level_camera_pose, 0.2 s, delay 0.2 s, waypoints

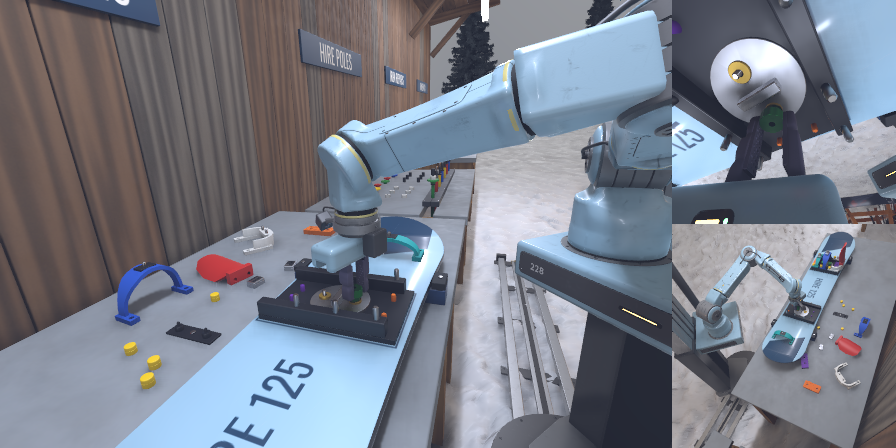R 20 246 467, 0 100 0, 68 0 73, 23. Base. Camera 325, -2 30 95, 100 7 0
R505562367500600500568500573023 B500500500

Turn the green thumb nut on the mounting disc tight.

R504562367500600500568500574032 B500500499
